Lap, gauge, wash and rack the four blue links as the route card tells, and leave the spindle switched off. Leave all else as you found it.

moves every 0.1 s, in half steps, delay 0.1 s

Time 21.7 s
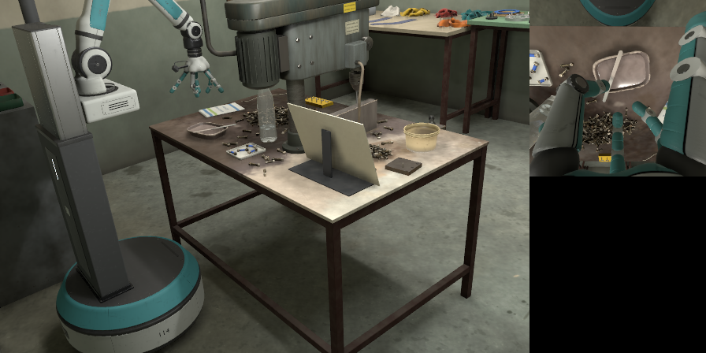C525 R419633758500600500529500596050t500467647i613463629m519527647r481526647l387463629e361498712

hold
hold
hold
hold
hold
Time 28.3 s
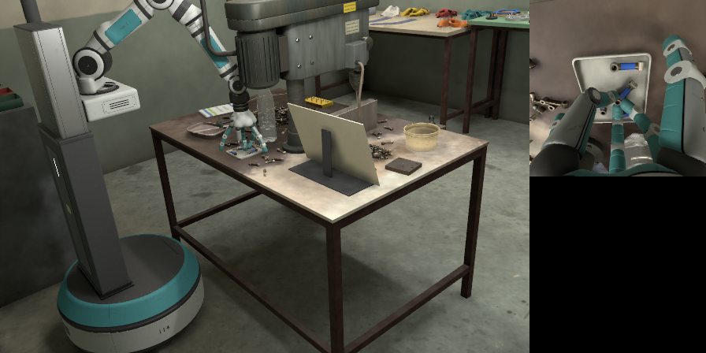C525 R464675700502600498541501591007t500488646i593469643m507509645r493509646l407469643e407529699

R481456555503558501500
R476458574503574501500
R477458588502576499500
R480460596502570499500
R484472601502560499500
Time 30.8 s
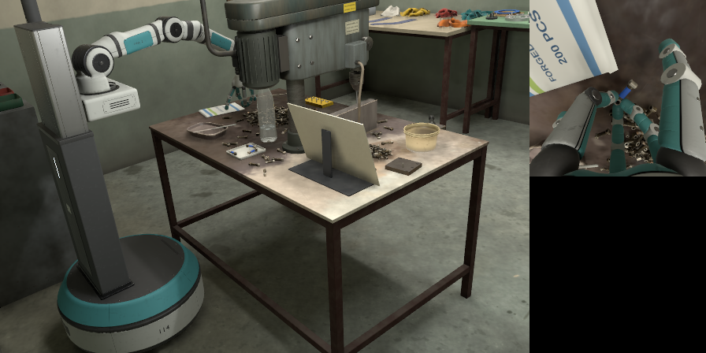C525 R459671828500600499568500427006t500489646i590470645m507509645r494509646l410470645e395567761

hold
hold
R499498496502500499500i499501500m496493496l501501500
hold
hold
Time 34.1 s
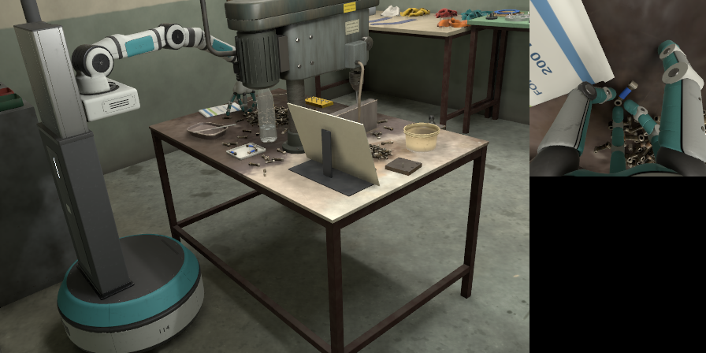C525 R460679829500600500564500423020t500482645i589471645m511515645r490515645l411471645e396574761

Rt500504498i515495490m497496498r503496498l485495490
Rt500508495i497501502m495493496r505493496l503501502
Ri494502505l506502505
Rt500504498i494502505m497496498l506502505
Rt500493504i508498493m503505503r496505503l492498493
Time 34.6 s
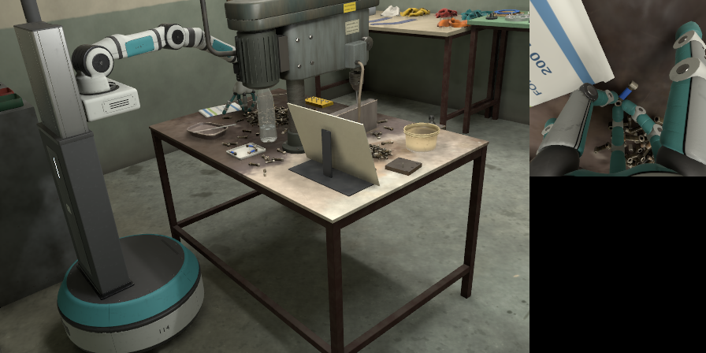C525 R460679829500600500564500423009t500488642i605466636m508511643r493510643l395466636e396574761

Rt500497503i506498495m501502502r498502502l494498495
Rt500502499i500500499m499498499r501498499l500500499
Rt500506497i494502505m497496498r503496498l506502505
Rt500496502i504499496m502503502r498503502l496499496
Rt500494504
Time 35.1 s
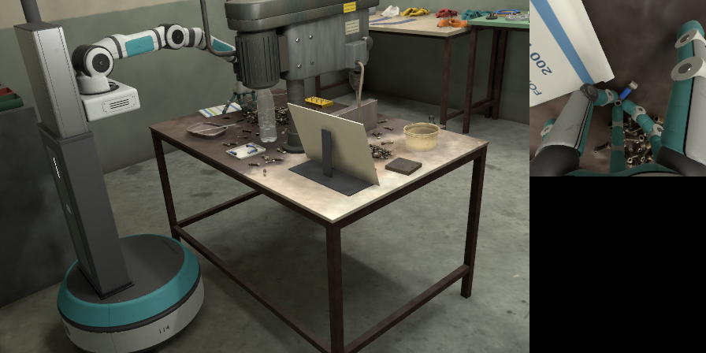C525 R460679829500600500564500423011t500486644i607465634m508511644r492511644l393465634e396574761

Rt500493504m503505503r497505503
Rt500497502
R499494496t500497501r499501501
R499486496500502500500
R497470486502508499500t500499500
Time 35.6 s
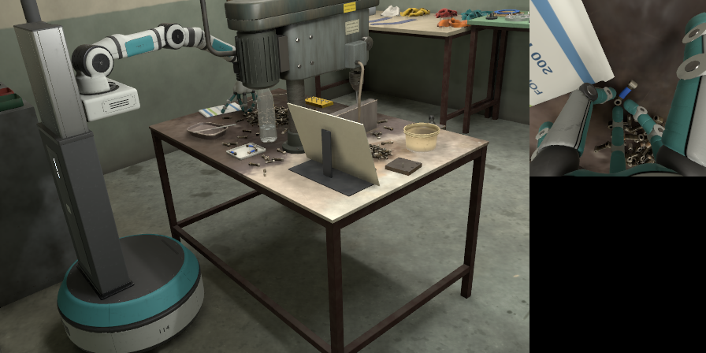C525 R460678828500600500564500423021t500481647i612464629m511515647r489515647l388464629e396573761

R495454468503520501500t500501500m500499500
R494446445503534501500t500504500m498496500r503497500
R490450421501546504500t500503498m498497498r502497498
R488460403501550504500t500510495i499500502m494492495r506492495l501500501
R487474393501544502500t500503500i501500500m499498500r501498500l499500500
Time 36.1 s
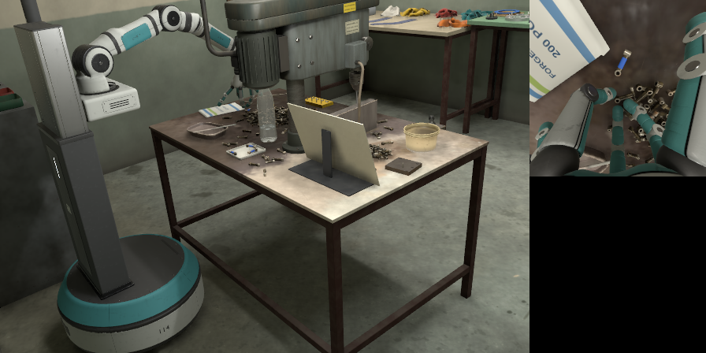C525 R458668817499600502543502410017t500483647i612464629m510513647r490513647l388464629e395553755

R487486388498536501500t500504499i499500502m498497499r502497499l500500501
R487494386496532501500t500507496i495502505m495494496r505494496l504501504
R487496386496530501500t500498501i500499500m500501501r500501501l501500501
R485496389498528501500t500502499i499500501m498498499r502498499l501500501
R484498389497524499500t500494504i502499498m502504503r498504503l498499498
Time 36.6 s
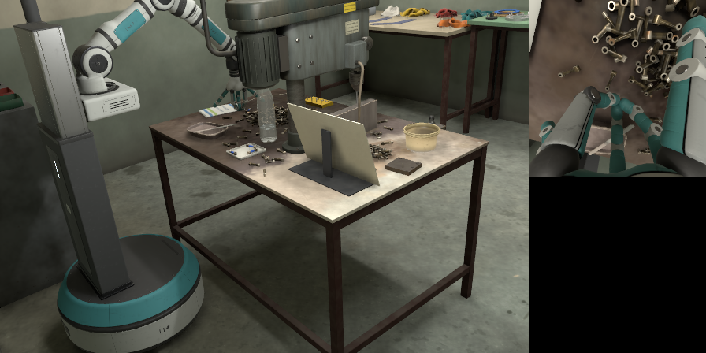C525 R455664787499600501508502400003t500491643i610464631m507507644r493507644l389464631e395533741

R479500389497522499500
R475500388500520500500
R471500389500518500500i501500499
R471500389499516498500m500501500
R472502391499516498500i501500499
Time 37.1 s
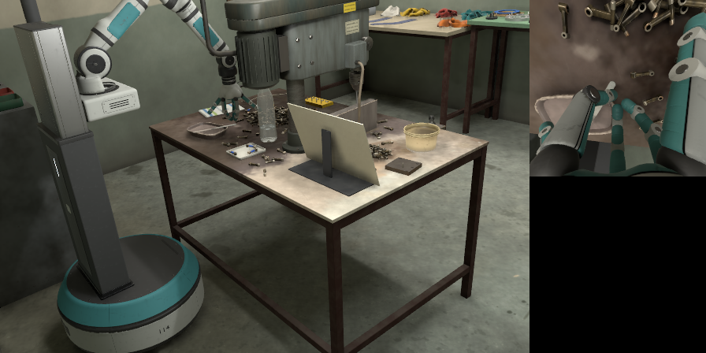C525 R449664757500600502487502401012t500486646i612463630m509511647r492511647l387463629e393521727

R472502391500516500500
R472502391502516499500
R478502391502518499500
R489504392500522500500
R509508396498526501500
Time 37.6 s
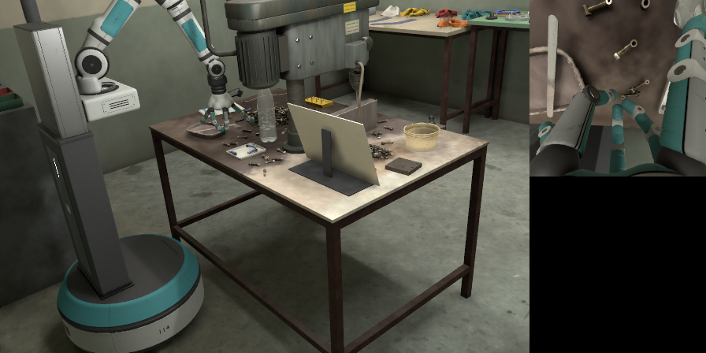C525 R442665727502600503471504404012t500486647i611464631m508511646r491511647l387463629e392514712

R528512397497532503500
R541512402497536503500
R544512407496534501500
R537510424496528501500
R524506447498520501500
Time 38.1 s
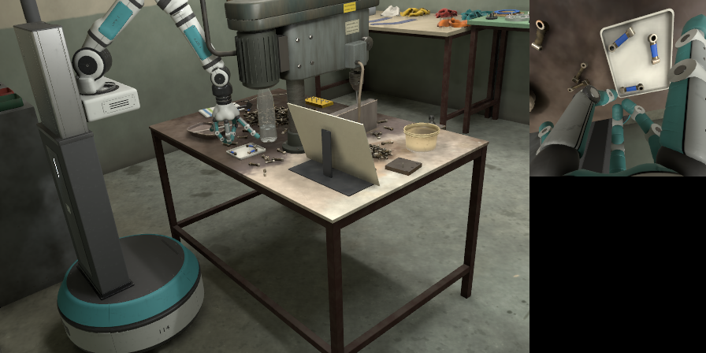C525 R450668699501600501444501417012t500486647i611464631m508511646r491511647l387463629e398518698

R500498500500500500500
hold
hold
hold
hold
R501500496501502497500
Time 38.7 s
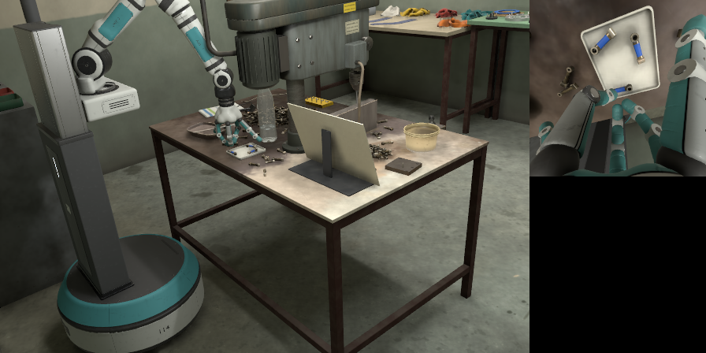C525 R451669697500600501441501419012t500486647i611464631m508511646r491511647l387463629e398519696

R502500493502504495500
R501502489503508490500
R501502485506512487500
R503502484508514487500
R507502483507514485500
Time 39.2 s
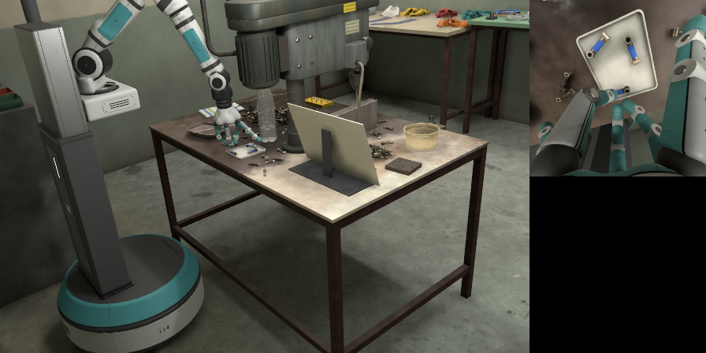C525 R452670695507600504436508423012t500486647i611464631m508511646r491511647l387463629e398518695

R507504483507514485500
R504506486508512487500
R501504491505508490500
R501500496502506495500
R499498498501504497500
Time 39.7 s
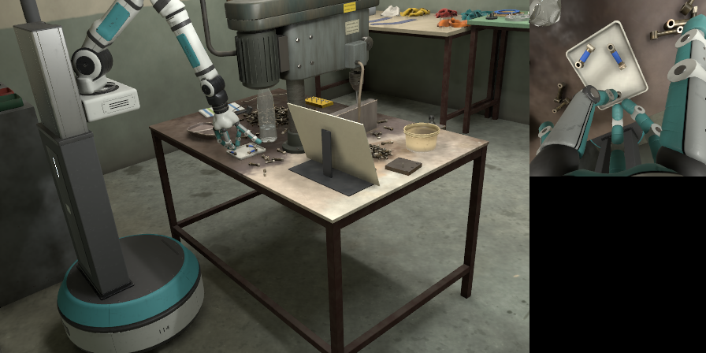C525 R454671691519598509430520432012t500486647i611464631m508511646r491511647l387463629e397518690

hold
hold
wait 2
R496500501
R497500503
hold
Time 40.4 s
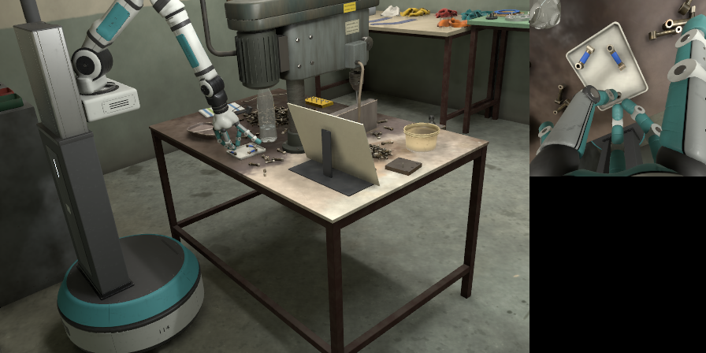C525 R454671692520598509429521433012t500486647i611464631m508511646r491511647l387463629e397518690

R498498501
hold
hold
R497504499
R497512497
R500516500502500499500
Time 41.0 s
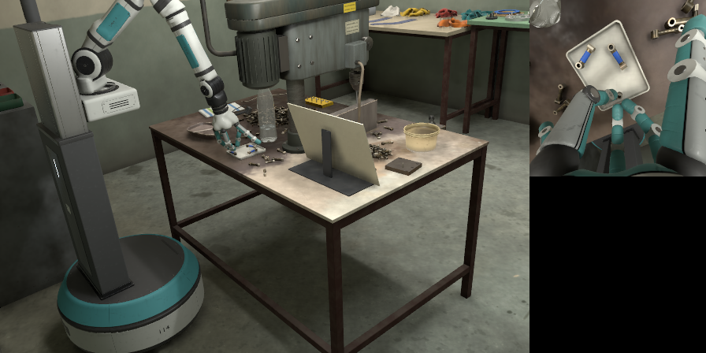C525 R454671692520598509429521433012t500486647i611464631m508511646r491511647l387463629e397518691

R503516503
R506510511
R508502516
R511498520500500500500
R511500520
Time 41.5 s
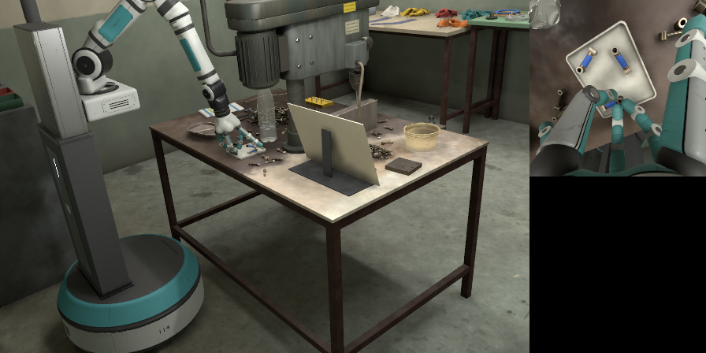C525 R455675694520597510429521433012t500486647i611464631m508511646r492511647l387463629e400521691

R511500520
R508498516
R506498511
hold
R497492499500498500500r499501500
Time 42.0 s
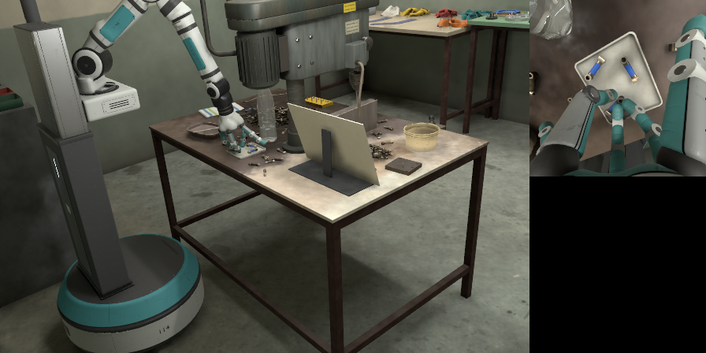C525 R458675699520598510429521433012t500486647i611464631m509512647r492511646l387463629e401522694

R497486497498492501500t500498500m500502500r498503500
R497480497493474498500t500496500m502503500r497504500
R497480497489454498500r498503500
R497488499484434497500m502502500
R499496498482418498500
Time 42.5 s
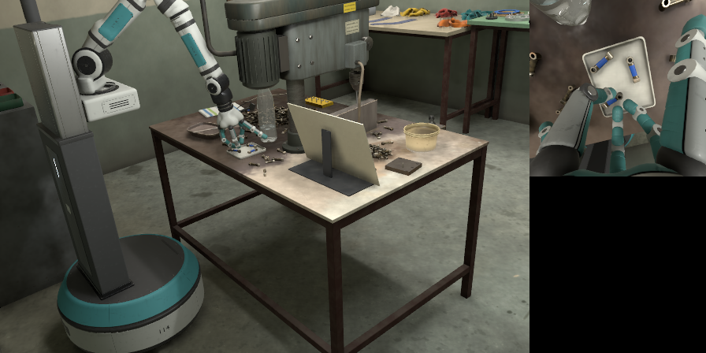C525 R457671698519598509444518419019t500482647i611464631m510514646r490514646l387463629e399520694

R499498498480410498500
R497498499481408500500
R496496499481408500500
R496496499483408499500
R494494500485408501500
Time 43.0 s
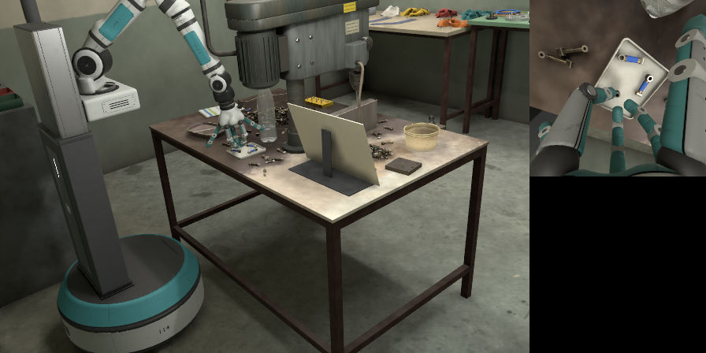C525 R457671698514599504533499406020t500482647i611464631m511515646r489515646l387463629e399520696

R491494499486408503500
R493492498486408503500
R493492498487408505500
R494492500489406504500
R494494500491406505500
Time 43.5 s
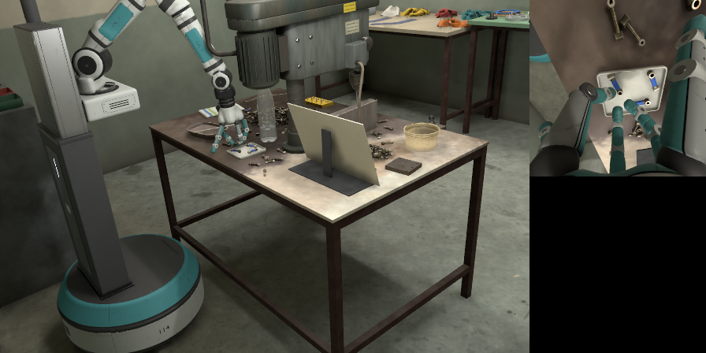C525 R455670697508600501594493467020t500482647i611464631m511515646r489515646l387463629e399519697

R498498501489408506500
R503502503489408506500
R508504504490406508500
R508506504490408508500
R508506504492412507500
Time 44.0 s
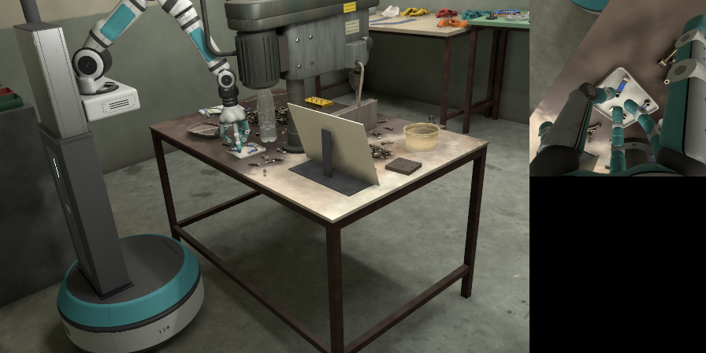C525 R456670698503600497584500554020t500482647i611464631m511515646r489515646l387463629e400521698

R508504504494420508500
R505502502496442508500
R503502501498464505500
R502500499498482501500
R498498501500494500500
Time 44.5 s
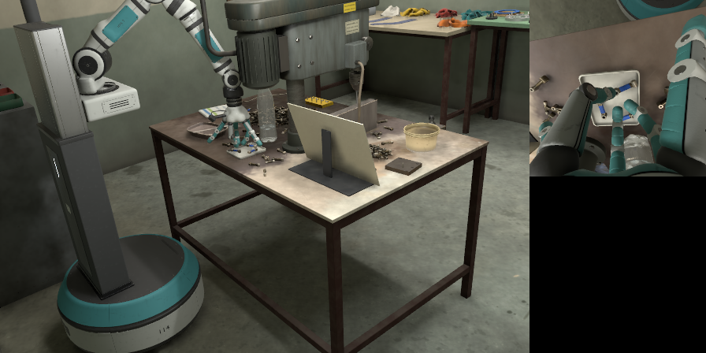C525 R458671699499600493544506590020t500482647i611464631m511515646r489515646l387463629e402524700

hold
hold
R499502498499518498500
R499506496499538498500
R498510494501556496500
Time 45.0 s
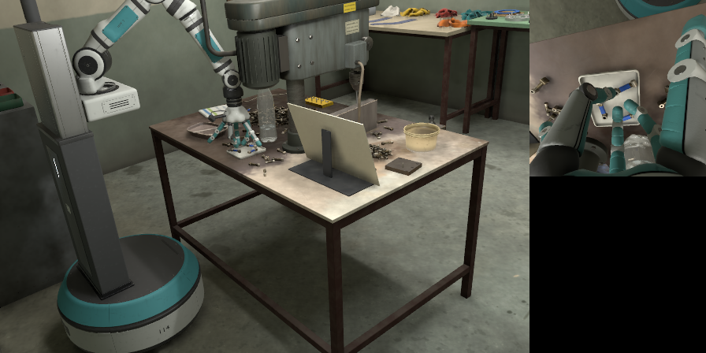C525 R458672699499600493550506587020t500482647i611464631m511515646r489515646l387463629e403524700

R497514492500568494500
R496520495499554496500
R497522497499530498500
R497518497502512499500
R499512498500504500500t500502500m499499500r501499500
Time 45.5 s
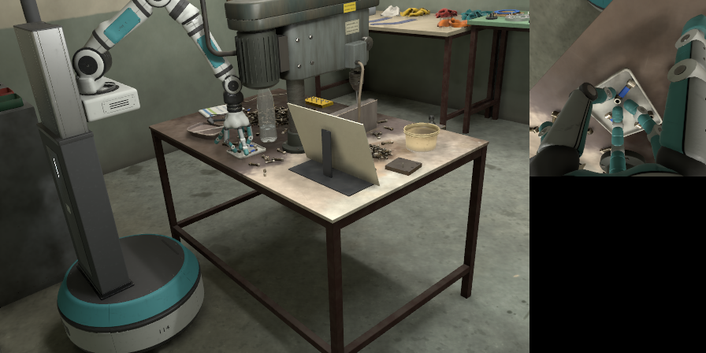C525 R457677697499600493582505557020t500482647i611464631m511515646r489515646l387463629e405527700

Rt500505500m498497500r503496500
R497504499t500505500m498498501
Rt500505500m498498501
Rt500505500m498498501r502497501
Rt500505500m498498501r502497501
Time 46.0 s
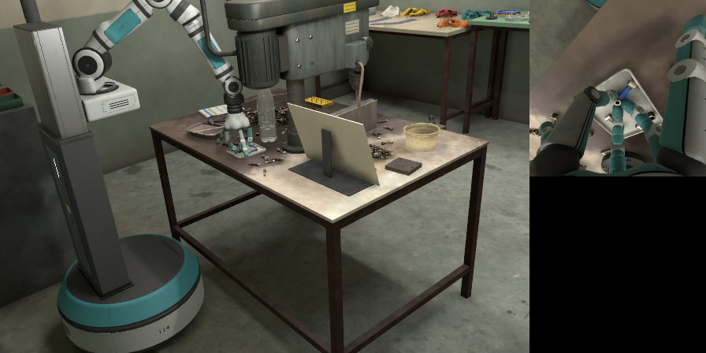C525 R458678697499600493583504556010t500487647i611464631m508510646r492511646l387463629e406528700

Rt500502498m500500499r501499499
Rt500506495i499500500m497497497r503496496l502501502
Rt500510493i496501503m495495495r505494494l505502505
Ri494502505m495494496l508503507
Ri495502504l507502506
